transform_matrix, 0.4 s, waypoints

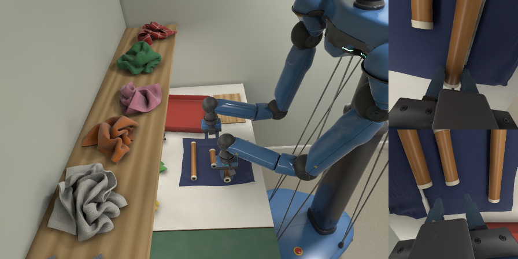R 461 -254 837, 0 0 -100, 99 -13 0, 40. L 434 -52 788, 0 0 -100, -99 17 0, 32. Base. Camera 630 750 1855, -6 -73 -68, -98 16 -8
right matrix: 0.132 0.991 -0.004 0.461 0.991 -0.132 0.000 -0.254 0.000 -0.004 -1.000 0.837; gripper: 0.040
left matrix: -0.168 -0.986 -0.003 0.434 -0.986 0.168 0.002 -0.052 -0.001 0.003 -1.000 0.788; gripper: 0.032
base: 0.000 0.000 0.000

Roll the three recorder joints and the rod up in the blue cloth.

left matrix: -0.169 -0.986 -0.002 0.434 -0.986 0.169 0.001 -0.044 -0.001 0.003 -1.000 0.787; gripper: 0.025
